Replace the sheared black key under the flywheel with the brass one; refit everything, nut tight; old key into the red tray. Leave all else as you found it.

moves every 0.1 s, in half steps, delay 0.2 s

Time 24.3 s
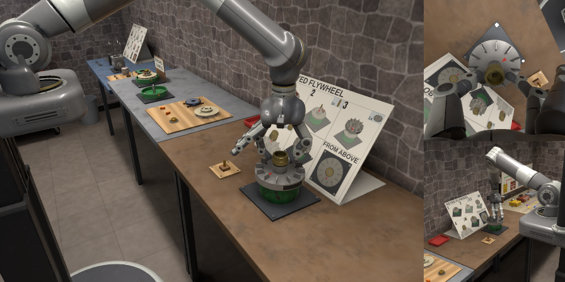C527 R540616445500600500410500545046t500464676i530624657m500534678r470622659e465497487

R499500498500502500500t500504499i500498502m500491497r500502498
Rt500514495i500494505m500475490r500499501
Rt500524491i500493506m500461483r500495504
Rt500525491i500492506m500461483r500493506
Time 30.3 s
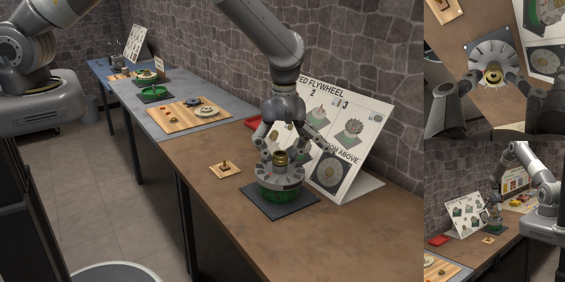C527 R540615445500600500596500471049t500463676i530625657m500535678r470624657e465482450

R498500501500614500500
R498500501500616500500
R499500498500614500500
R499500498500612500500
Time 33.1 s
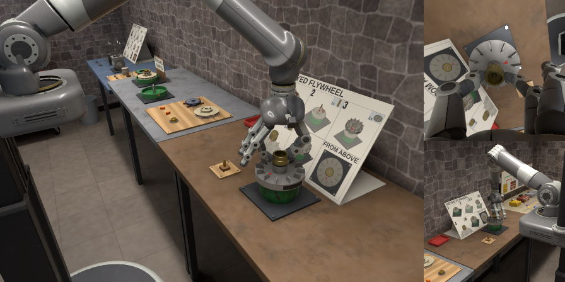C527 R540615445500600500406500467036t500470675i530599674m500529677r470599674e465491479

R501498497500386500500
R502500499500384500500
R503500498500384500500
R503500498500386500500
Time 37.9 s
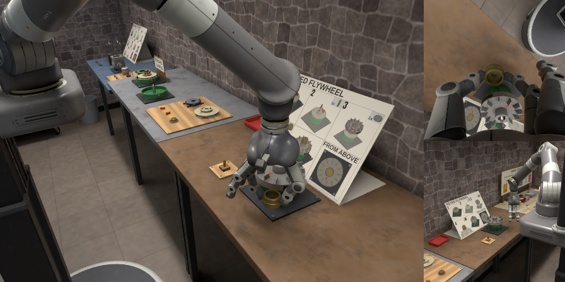C527 R528628408499600500412499548036t500469675i530595676m500528678r470595676e455497398

R499550503
R500524500t500520493i500499500m500469488r500499500
Rt500507498i500499500m500489497r500499500
Rt500499500i500501500m500501500r500501500
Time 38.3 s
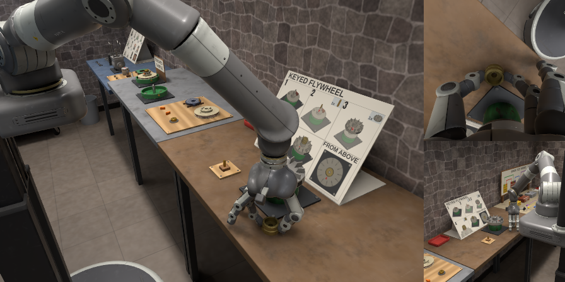C527 R528645408500600500412500548036t500469675i530595676m500529678r470595676e459506399

R499502503t500498500i500501500m500502500r500501500
Rt500497500m500502500
Rt500496500m500503500
Rt500494500i500514492m500505500r500514492
Rt500494500i500517490r500517490
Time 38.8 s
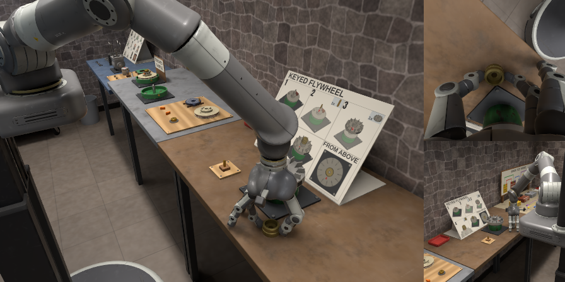C527 R528645408500600500412500548043t500466675i530596676m500532678r470596676e459506399

Rt500497500i500516490r500516490
Ri500516489r500516489
Ri500513490r500513490
Rr500509492
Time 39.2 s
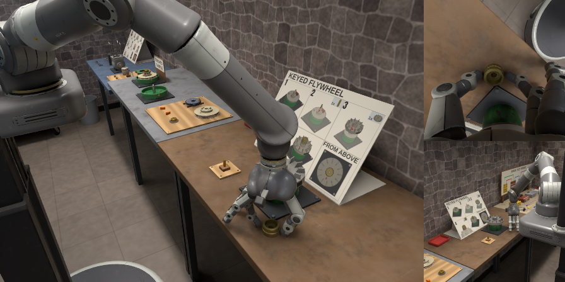C527 R528645408500600500412500548052t500461675i530615665m500536678r470615665e459506399

Ri500503497
Ri500505496r500503497
Ri500505496r500503497
R500496500i500504496r500503497
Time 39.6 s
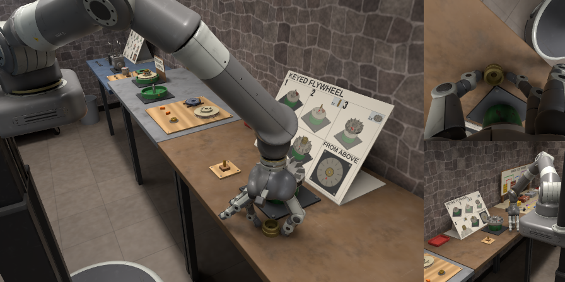C527 R528645408500600500412500548052t500461675i530620661m500536678r470619662e459506399

R500482500r500506495
R500464500i500502498
R500436500i500503497r500508493
R500410500r500503497
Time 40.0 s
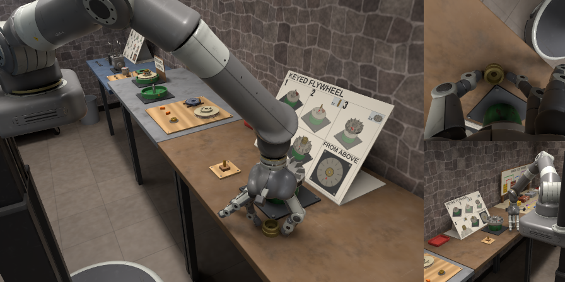C527 R528642408500600500412500548052t500461675i530621660m500536678r470620661e458503399

R498398501500502500500i500504496
R502400508501506502500e468442504
R510420531501514502500
R519444558502526503500i500503497
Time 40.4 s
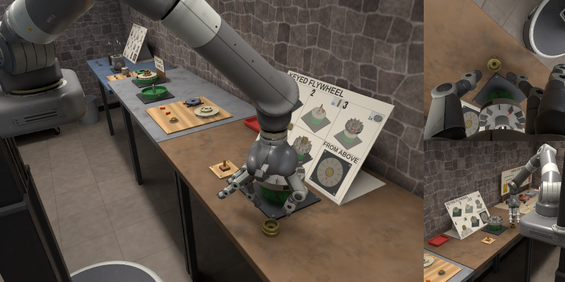C527 R528622409501600500413501549052t500461675i530621660m500536678r470624657e452489400

R528472590504540503500
R536490608504548503500
R535500611502550503500
R532502601502548503500i500503497
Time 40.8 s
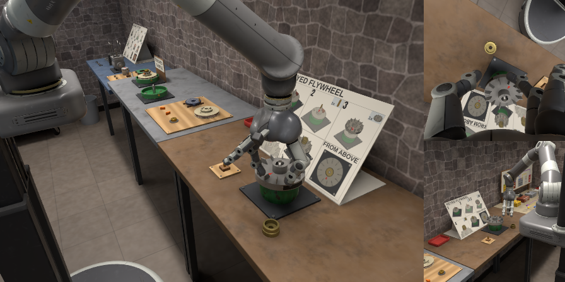C527 R534612427499600502431498572052t500461675i530621661m500536678r470625657e456485410

R522500577502534503500
R515500547503522501500
R507500521502510499500i500503497
hold
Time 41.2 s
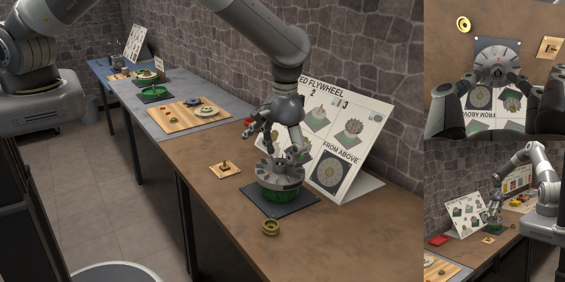C527 R540612444498600503454496589052t500461675i530619662m500536678r470625657e462488420

Ri500503497
Ri500506494
hold
R500504500t500503500i500506495m500495499r500499501
R500512500t500501500i500506494m500499500r500501500
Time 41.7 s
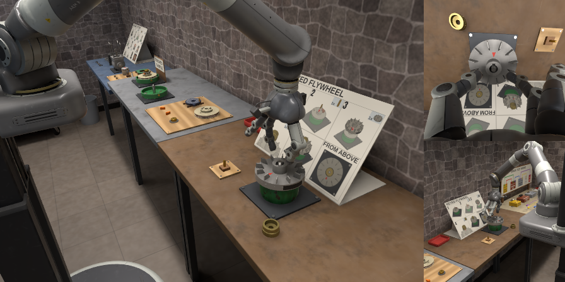C527 R540612445498600504454496589052t500461675i530618662m500536678r470625657e462488421

R500524500t500503500i500504496m500494499r500499501
R500532500t500500501i500504496m500502500r500500499
R500534500i500503497
R500532500t500499500i500503497r500504497
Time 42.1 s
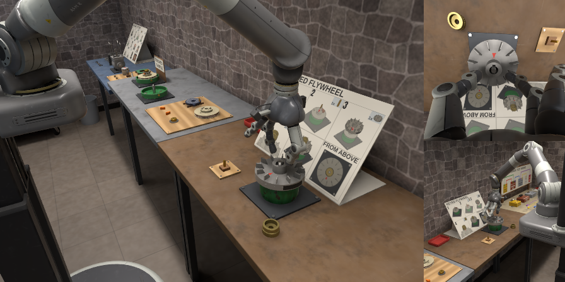C527 R540616445498600504454495589046t500463675i530620661m500533677r470624658e464490421

R500524500
R500514500t500505500i500506495m500497501r500503497
R500506500t500512500m500489501r500501499
Rt500512500m500489500
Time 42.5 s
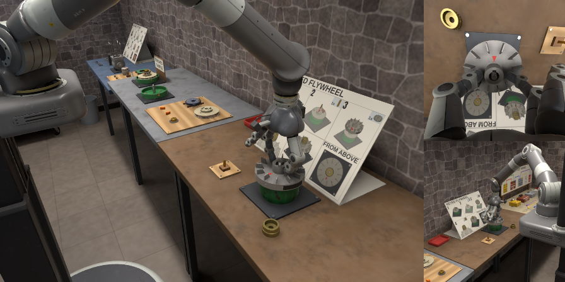C527 R540622445498600504454496589049t500463676i530619662m500535678r470625657e466494421

R500500500t500504499i500502498m500494498r500499501
Rt500510496i500498501m500483494r500495505
Rt500520492i500495505m500468486r500493506
Rt500527489i500493506m500461482r500493506
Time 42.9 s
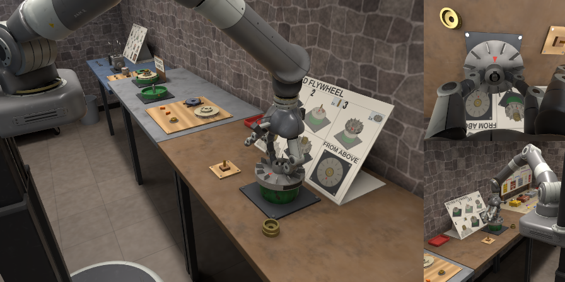C527 R540623445498600504454496589037t500469676i530623659m500530678r470624657e466494421

Rt500526490i500493505r500492506
Rt500527490i500492506m500460482r500492506
Ri500493505r500492506
Ri500493504r500492505
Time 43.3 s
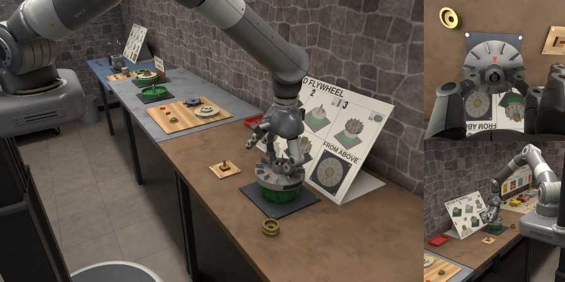C527 R540623445498600504454496589034t500470675i530614666m500528677r470615665e466494421

Ri500496503r500492505
Ri500496502
Ri500496502r500494503
R498496501i500500499
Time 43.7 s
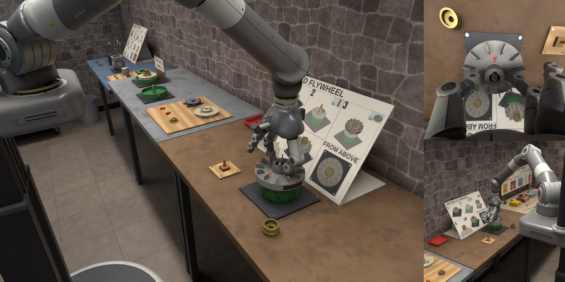C527 R540623445498600504454496589034t500470675i530608671m500528677r470606671e466494421

Rr500495502
Ri500508495r500495502
Rr500495502
hold
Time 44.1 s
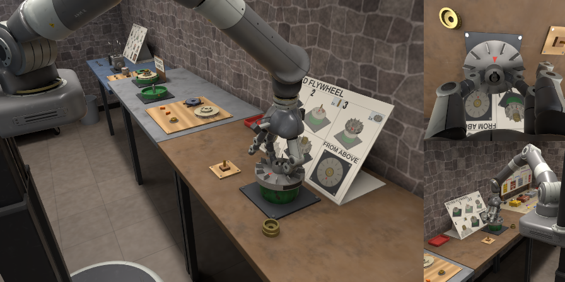C527 R540623445498600504454496589034t500470675i530602674m500528677r470598675e466494421

R500494500
R500492500
R500484500
R498470501
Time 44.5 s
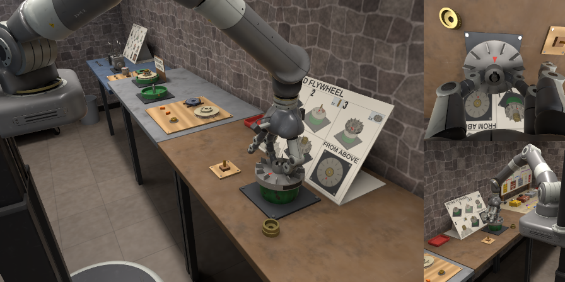C527 R540623445498600504454496589034t500470675i530604673m500528677r470595676e466494421

R498456501
R500444500
R500440500
R499440498e484474495
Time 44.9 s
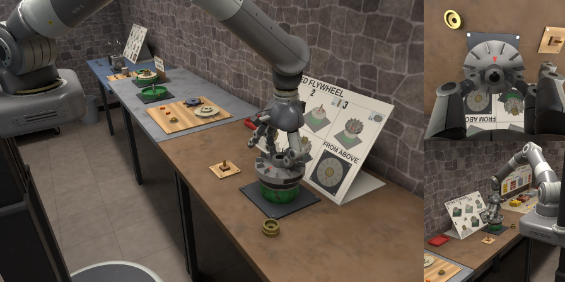C527 R540613445498600504454496589034t500470675i530604673m500528677r470595676e463489421

R498456501
R500478500
hold
R500496500
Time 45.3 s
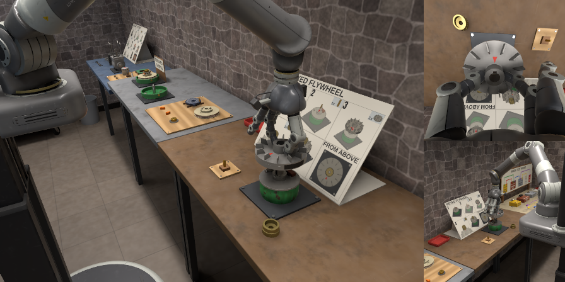C527 R540606445498600504454496589034t500470675i530604673m500528677r470595676e460485421

hold
hold
R503496485500506500500
R508496466500514500500
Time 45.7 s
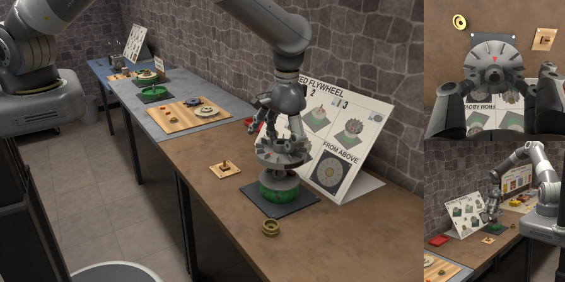C527 R540606445498600504455496589034t500470675i530604673m500528677r470595676e461485420

R516496434500524500500
R521496410500534500500
R525498394500540500500
R528498390499542498500
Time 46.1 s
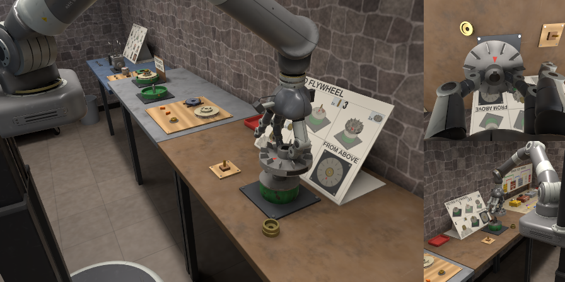C527 R544607429499600504474495597034t500470675i530604673m500528678r470595676e460487417

R527498389499542498500
R528498390500542500500
R526506399500538500500
R522520412499532498500
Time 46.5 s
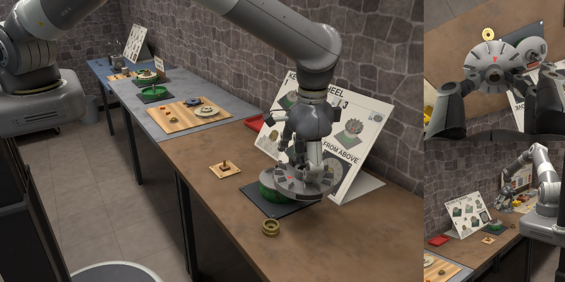C527 R549607407500600505503495600034t500470675i530604673m500528678r470595676e461494410

R514546439497524499500
R508570466497514499500
R504590486
R501596497499500498500e515566489
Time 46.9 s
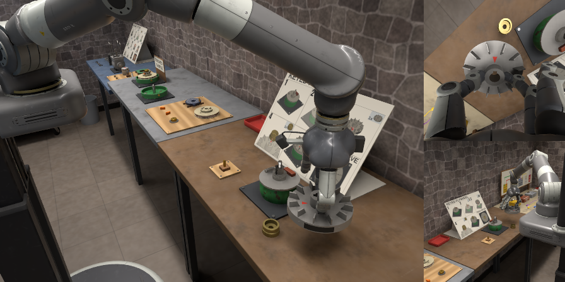C527 R553621392500600504522496597034t500470675i530604673m500528678r470595676e465507407

R499584503
R499564503
R499536503
R497518504t500521493i500503498m500469488
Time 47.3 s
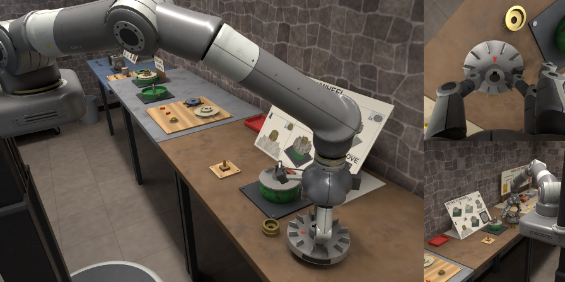C527 R553639392500600504522496597034t500470675i530604673m500528678r470595676e468521406

R501502502t500507498i500501499m500489497
Rt500499500i500501500m500501500
Rt500498500m500502500
Rt500497500m500503500
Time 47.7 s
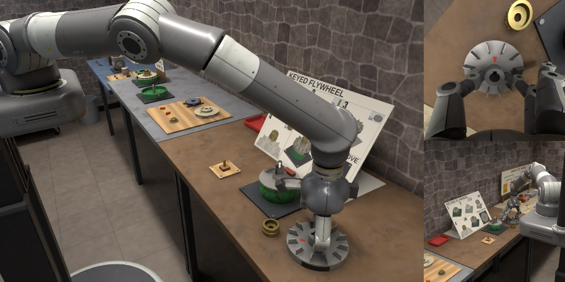C527 R553640392501600504522496597038t500469676i530602674m500530678r470595676e468522406

R498500501t500496500m500503500
Rt500495500i500511493m500504500r500514493
Ri500513491r500520489
Ri500515489r500519488
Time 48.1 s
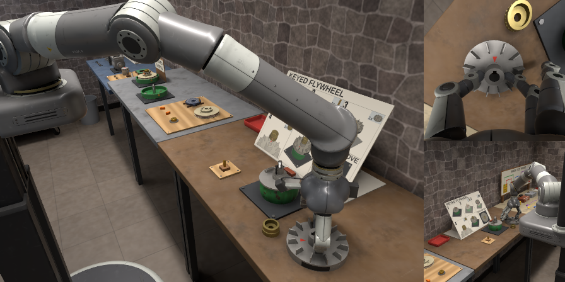C527 R553640393501600504522496597046t500464676i530609669m500534678r470603673e468522406

Rm500501500r500515489
R500500500i500509493m500501500r500511491
hold
Ri500504496
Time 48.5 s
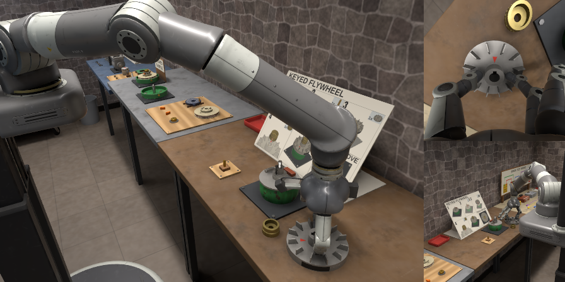C527 R553640392501600504522496597049t500463676i530620661m500535678r470620661e468522406

Rr500502498
Ri500504496
hold
hold
R500500500
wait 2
R500488500
R500470500t500504500i500504497m500496500
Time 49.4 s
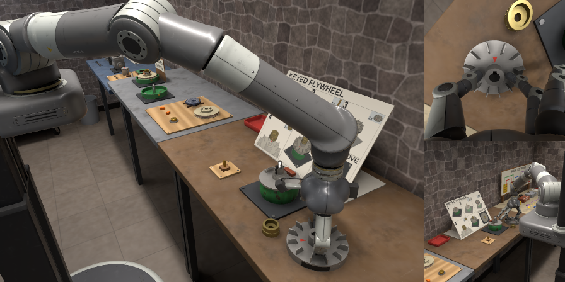C527 R553640392501600504522496597049t500463676i530621660m500535678r470624657e468522406

R500442500t500512500m500488500
R498422501m500488500
R497408506501498502500t500512500m500488500
R494410517501494502500t500503499m500495498r500500501
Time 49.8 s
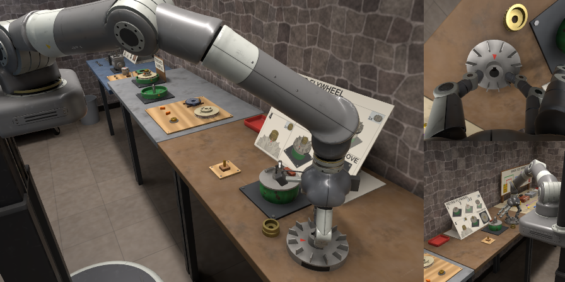C527 R553628392501600504522496598032t500471676i530624658m500526678r470624657e466513406

R486432545500484504500t500511497i500496504m500482494r500496504
R478458574499472507500t500501500i500500499m500497500r500500501
R471480599500462509500t500510497i500497503m500486495r500496503
R467494613501456511500t500499501i500502498m500506503r500502498e503474530
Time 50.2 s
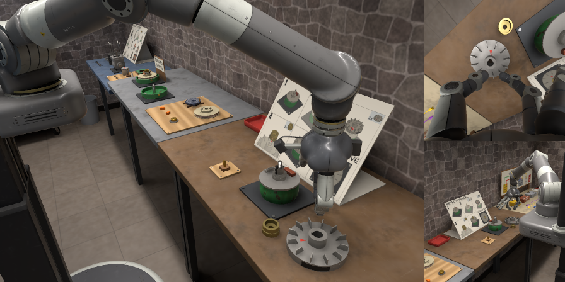C527 R551614399499600504513496599013t500478674i530623659m500514675r470623659e463500409

R465500618501454511500t500505499i500499501m500494498r500500499
R465502618503454510500t500497502i500501499m500509504r500503497
R468502610505458509500i500504496r500503497
R471506599505462509500i500505496r500506495
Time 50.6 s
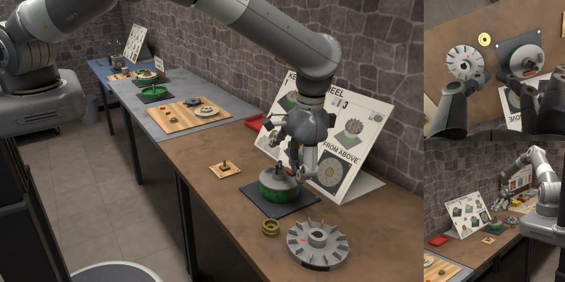C527 R544612424492600503479495598007t500482674i530620661m500512675r470619662e464494417

R478508567504474507500i500504496
R488508539503486505500i500503497m500501500r500505496
R495506516502494503500i500501499r500503497
hold
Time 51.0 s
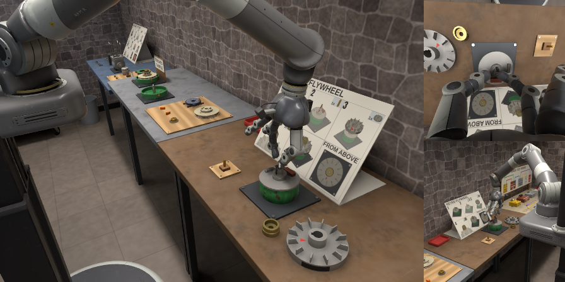C527 R538614443485599503456491589017t500479676i530624657m500519678r470623658e466493423

R500500500
hold
hold
R500504500
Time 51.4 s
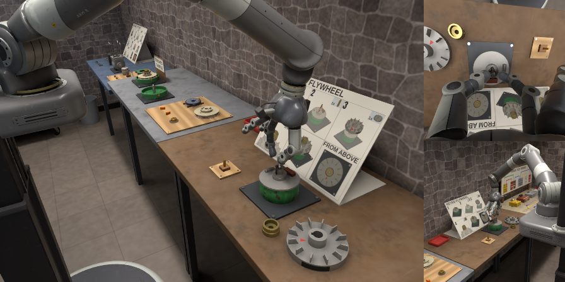C527 R538614444484599503455490589017t500479676i530625657m500519678r470625657e466494423

R500512500
R500520500
R500524500
R500526500
R500524500
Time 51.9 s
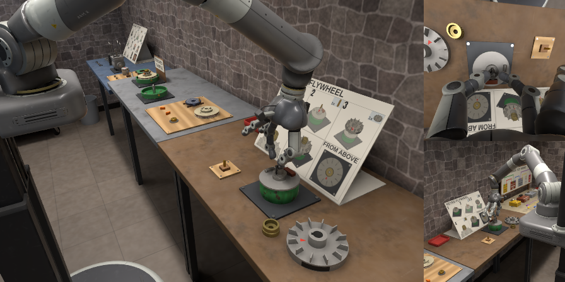C527 R538617444484599503455490589017t500479676i530625657m500519678r470625657e468496423

R500516500
R500508500t500504500m500496500
Rm500495500
Rt500504500m500495500
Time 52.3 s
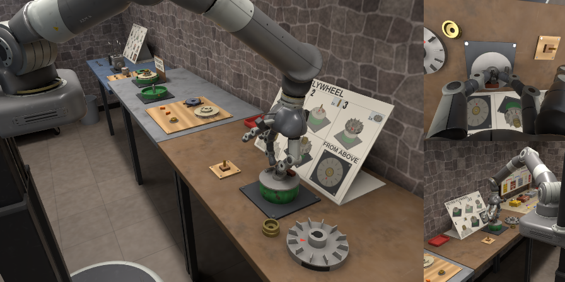C527 R538622444484599503455490589016t500479676i530625657m500519678r470625657e469499423

Rt500501500m500495500
Rt500499500m500495500
Rm500495500
Rm500495500
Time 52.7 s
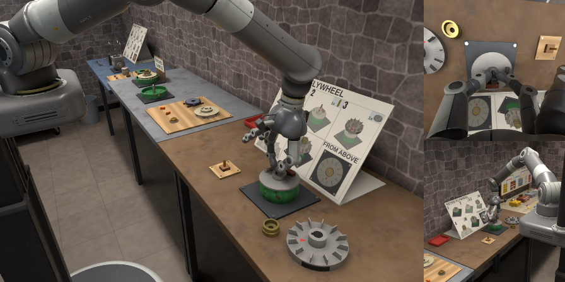C527 R538622444485599503455490589008t500482676i530625657m500513678r470625657e469499423

Rt500506498i500498502m500493496r500498502
Ri500495505m500492496r500493506
Rt500508498i500493506m500491496
Rt500507498i500494505m500490496r500492506
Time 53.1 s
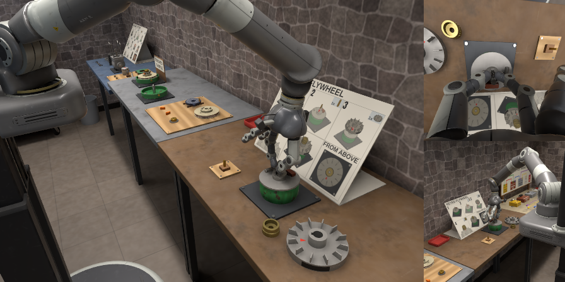C527 R538622444484599503455490589004t500482675i530624658m500510678r470624658e469498423

Rt500507498i500494504m500489496r500492506
Rt500507497i500494505m500487494r500492506
Rt500508497i500493505m500486494r500492505
Rt500509497i500492505m500485493r500493505
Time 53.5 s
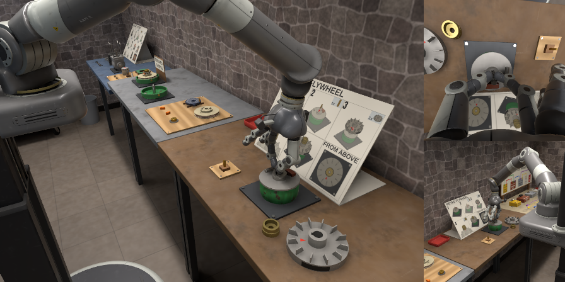C527 R538622444484599503455490589002t500484675i530615665m500509678r470613666e469498423

R500496500i500497502m500484493r500493504
R500488500t500510496i500502498m500483492r500493504
R500476500t500511496i500505497m500482492
R500458500i500503498r500494503
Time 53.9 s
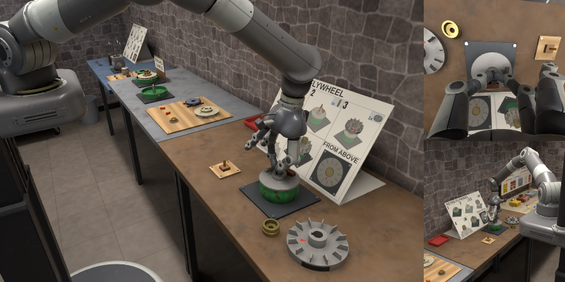C527 R538621444484599503455490589001t500485675i530606672m500509677r470604672e468498423

R500446500r500494503
R500450500
R500462500m500482491r500496502
R500480500i500502499
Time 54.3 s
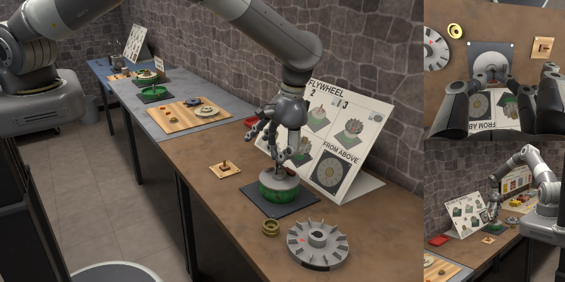C527 R538611444485599503455490589001t500485675i530606672m500509678r470597675e465492423

hold
hold
Rr500499500
R499500503
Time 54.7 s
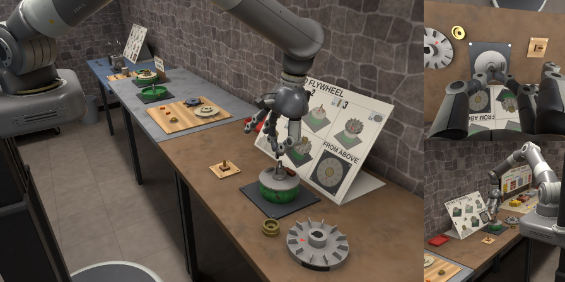C527 R538608444485599503455490589001t500485675i530607671m500509678r470595676e465490423

R495500512501500497500
R489502525503500496500
R476502543504502495500e488482495
R466504562505504493500e484474495
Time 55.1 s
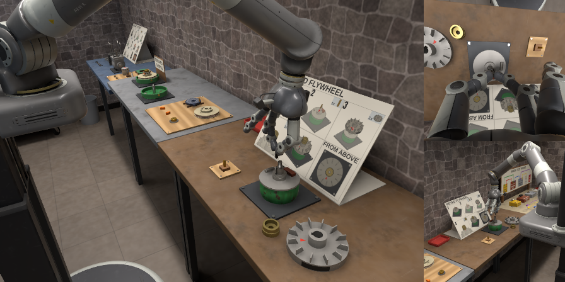C527 R537609447486599504455490589001t500485675i530608670m500509678r470594676e464489424

R457506586509506491500
R448508604511506487500t500512494m500480490
R446510613513506486500t500515493m500476488
R450510615514504488500t500517492m500473485
